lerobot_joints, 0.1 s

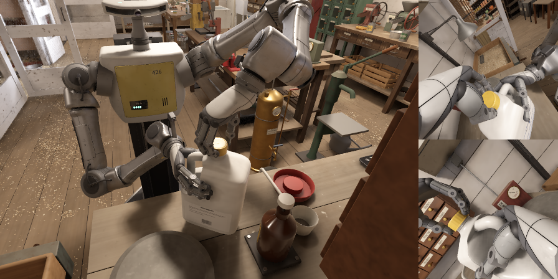R joints 34 6 -51 116 -31 -68 139, 603 115 1090, 56 83 -5, 83 -56 -2, 104, tips 8 -14 131, 25 120 131, 6 115 135, -12 115 131. L joints 127 63 -127 91 -17 49 119, 607 118 1179, -2 0 -100, -25 97 0, 38, tips 14 -22 134, 27 -74 135, 6 -78 135, -11 -70 131. Torso joints 688. Camera 1030 -42 1516, -77 26 -58, 31 95 1
{"right_j1.pos": 34.0, "right_j2.pos": 6.0, "right_j3.pos": -50.6, "right_j4.pos": 116.3, "right_j5.pos": -31.5, "right_j6.pos": -67.7, "right_j7.pos": 138.9, "right_grip.pos": 100, "right_thumb_x.pos": 8.4, "right_thumb_y.pos": -13.5, "right_thumb_z.pos": 131.1, "right_index_x.pos": 24.6, "right_index_y.pos": 119.5, "right_index_z.pos": 131.1, "right_middle_x.pos": 5.8, "right_middle_y.pos": 115.2, "right_middle_z.pos": 135.2, "right_ring_x.pos": -11.9, "right_ring_y.pos": 115.4, "right_ring_z.pos": 130.7, "left_j1.pos": 126.7, "left_j2.pos": 62.8, "left_j3.pos": -126.6, "left_j4.pos": 91.1, "left_j5.pos": -16.7, "left_j6.pos": 49.0, "left_j7.pos": 119.5, "left_grip.pos": 37, "left_thumb_x.pos": 13.9, "left_thumb_y.pos": -21.8, "left_thumb_z.pos": 133.8, "left_index_x.pos": 26.9, "left_index_y.pos": -74.4, "left_index_z.pos": 135.1, "left_middle_x.pos": 6.0, "left_middle_y.pos": -77.6, "left_middle_z.pos": 135.1, "left_ring_x.pos": -11.1, "left_ring_y.pos": -70.1, "left_ring_z.pos": 131.4, "t1.pos": 687.9}

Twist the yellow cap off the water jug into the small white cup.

{"right_j1.pos": 34.0, "right_j2.pos": 6.3, "right_j3.pos": -51.0, "right_j4.pos": 116.4, "right_j5.pos": -32.4, "right_j6.pos": -67.3, "right_j7.pos": 138.7, "right_grip.pos": 96, "right_thumb_x.pos": 1.4, "right_thumb_y.pos": 20.5, "right_thumb_z.pos": 132.1, "right_index_x.pos": 22.9, "right_index_y.pos": 81.6, "right_index_z.pos": 138.1, "right_middle_x.pos": 6.8, "right_middle_y.pos": 91.1, "right_middle_z.pos": 135.9, "right_ring_x.pos": -10.3, "right_ring_y.pos": 100.2, "right_ring_z.pos": 133.5, "left_j1.pos": 128.8, "left_j2.pos": 64.0, "left_j3.pos": -127.3, "left_j4.pos": 94.2, "left_j5.pos": -22.6, "left_j6.pos": 42.7, "left_j7.pos": 132.4, "left_grip.pos": 22, "left_thumb_x.pos": 18.9, "left_thumb_y.pos": -64.1, "left_thumb_z.pos": 117.8, "left_index_x.pos": 22.6, "left_index_y.pos": -50.9, "left_index_z.pos": 126.7, "left_middle_x.pos": 6.1, "left_middle_y.pos": -58.9, "left_middle_z.pos": 128.4, "left_ring_x.pos": -11.1, "left_ring_y.pos": -69.5, "left_ring_z.pos": 131.4, "t1.pos": 688.7}
